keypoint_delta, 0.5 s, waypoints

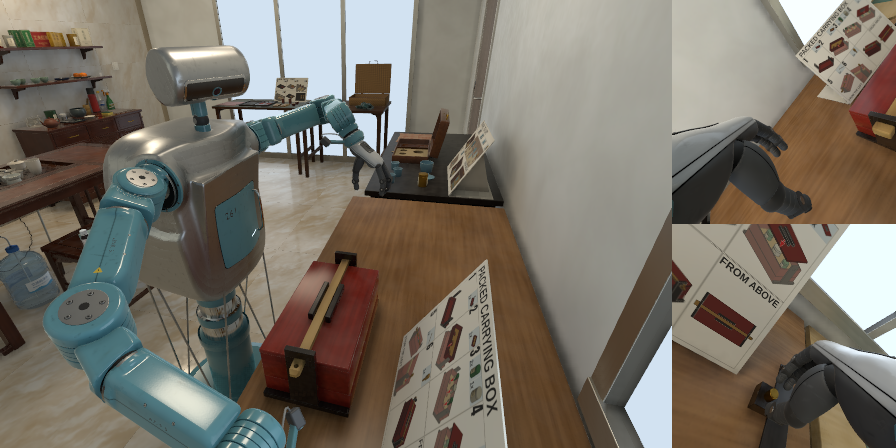R -14 607 184, 0 100 0, 86 0 -52, 30, tips 15 24 124, 21 69 126, 4 69 125. L 89 388 955, 0 100 0, -86 0 51, 68, tips 15 -5 124, 21 -88 125, 4 -88 126. Base. Camera 664, -1 47 88, 100 3 0

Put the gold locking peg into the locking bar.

R503518501504499498497500503t500500500i500499499m500500500 L500501500497499502504499497t500500500i500500500m500500500 B500501500
